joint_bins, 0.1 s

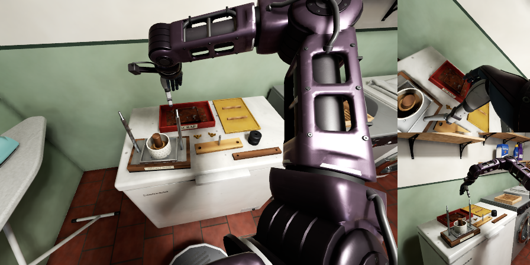R joints 131 39 -125 105 81 -72 86, 543 -177 297, 0 0 -100, 92 -39 0, 81, tips 12 -8 104, 18 85 105, 3 86 105, -10 86 102, -24 86 87. Torso joints 700. Base. Head -30 46. Camera 120 -42 571, 59 -35 -73, -50 -86 0

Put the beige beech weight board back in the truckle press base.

129 140 123 129 124 133 117 255 128 128 128 128 128 128 128 128 128 128 128 128 128 128 128 128 128 128 128 128 128
